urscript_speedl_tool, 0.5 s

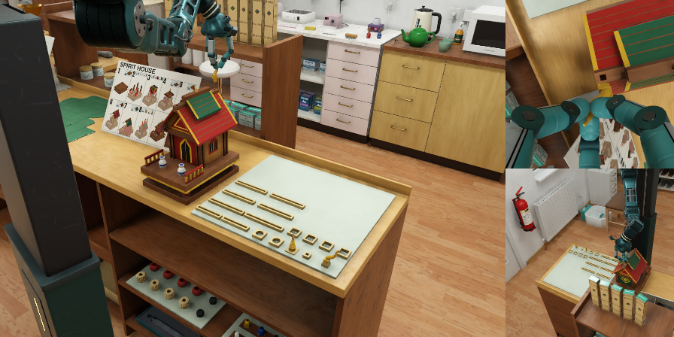R -108 410 1402, 1 100 0, -98 1 -17, 1, tips 0 -9 152, 9 5 152, -7 4 152. Base. Camera 1627, 1 50 87, 100 -2 0

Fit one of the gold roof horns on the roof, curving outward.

speedl(in_tool([0.001, -0.001, 0.000, 0.00, 0.00, 0.01]), a=5)
rq_move(255)
set_thumb([0.000, 0.000, 0.000])
set_index([0.002, 0.000, -0.001])
set_middle([-0.002, 0.000, 0.000])
set_base([0.000, 0.000, -0.002])
